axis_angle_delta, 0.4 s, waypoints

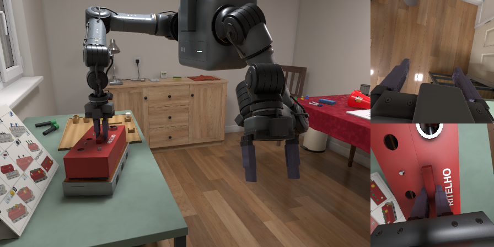R 449 -31 148, 0 1 -100, -90 44 0, 18. L 220 595 227, 16 41 -90, 98 -19 9, 94. Base. Camera 634 980 511, -45 -84 -31, -88 47 1

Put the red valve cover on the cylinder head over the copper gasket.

right position: 0.0 -0.1 -0.7; rotation: -0.57 -0.82 0.06 0.1; gripper: 0.0
left position: 0.1 0.0 0.0
